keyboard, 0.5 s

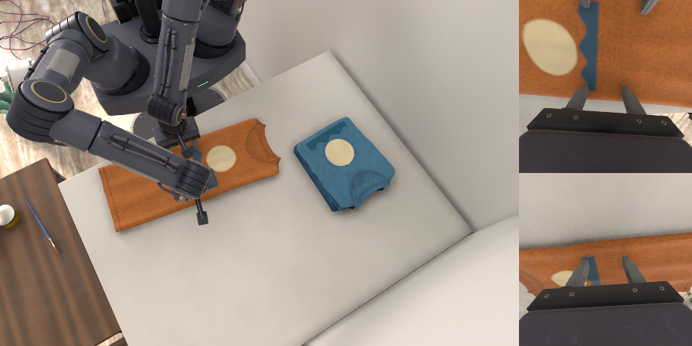R -152 1024 355, -9 97 24, -93 0 -37, 62. L -197 1025 474, 0 100 0, -93 0 -37, 62. Base. Camera 1880, 2 93 37, 100 -2 0

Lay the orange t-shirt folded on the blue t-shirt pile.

R> d1 f14 L> f13
